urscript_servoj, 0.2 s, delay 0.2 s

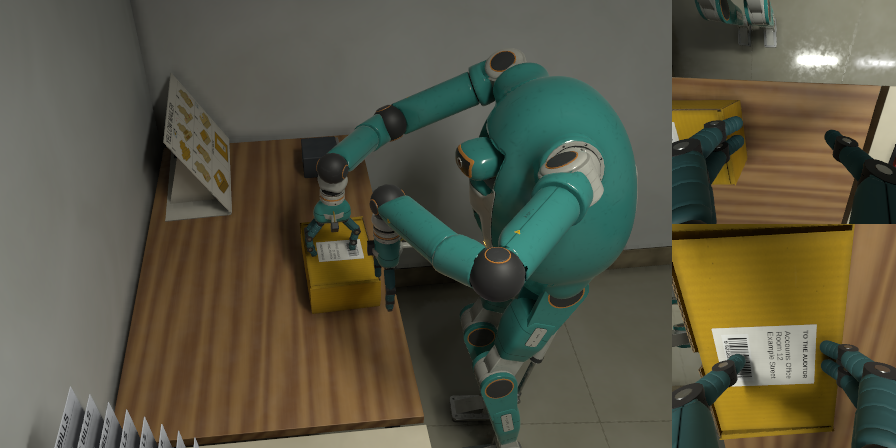R joints 72 19 -53 75 60 -97 57, 496 2 100, 4 2 -100, 100 7 4, 83, tips 0 -52 145, 12 47 146, -12 49 146. L joints 73 71 -65 119 87 -86 -25, 388 230 166, 0 0 -100, -1 100 0, 90, tips 0 54 146, 12 -53 146, -12 -53 147. Torso joints 483. Base. Camera 548 1348 1238, -4 -78 -62, -100 7 -3
servoj([1.2480, 0.3248, -0.9168, 1.3085, 1.0403, -1.6976, 0.9903]) # right
rq_move(88) # right
set_thumb([0.000, -0.052, 0.145]) # right
set_index([0.012, 0.047, 0.146]) # right
set_middle([-0.012, 0.049, 0.146]) # right
servoj([1.2709, 1.2308, -1.1296, 2.0829, 1.5221, -1.5007, -0.4331]) # left
rq_move(74) # left
set_thumb([0.000, 0.054, 0.146]) # left
set_index([0.012, -0.053, 0.146]) # left
set_middle([-0.012, -0.053, 0.147]) # left
set_torso([0.483])
set_base([0.000, 0.000, 0.0000])

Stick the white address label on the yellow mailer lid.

servoj([1.2734, 0.3597, -0.8805, 1.3770, 1.0754, -1.7656, 1.0106]) # right
rq_move(67) # right
set_thumb([0.000, -0.055, 0.146]) # right
set_index([0.012, 0.054, 0.147]) # right
set_middle([-0.012, 0.055, 0.147]) # right
servoj([1.2723, 1.2324, -1.1283, 2.0858, 1.5225, -1.5014, -0.4312]) # left
rq_move(73) # left
set_index([0.012, -0.053, 0.147]) # left
